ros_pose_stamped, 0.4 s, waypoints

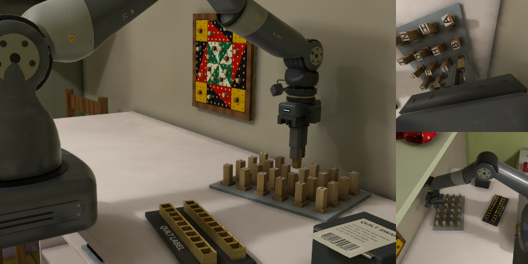R 689 34 72, 0 1 -100, 97 25 0, 15. Base. Camera -77 -730 351, 53 82 -21, 84 -54 1
pose: {position: {x: 0.6894, y: 0.0340, z: 0.0718}, orientation: {x: -0.611, y: -0.792, z: -0.003, w: 0.002}}
gripper: {position: 0.0149}
base: {forward: 0.0000, left: 0.0000, turn_left: 0.000}

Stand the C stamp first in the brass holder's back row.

pose: {position: {x: 0.6591, y: 0.0294, z: 0.1089}, orientation: {x: -0.617, y: -0.787, z: 0.001, w: 0.002}}
gripper: {position: 0.0000}
base: {forward: -0.0002, left: 0.0002, turn_left: 0.000}
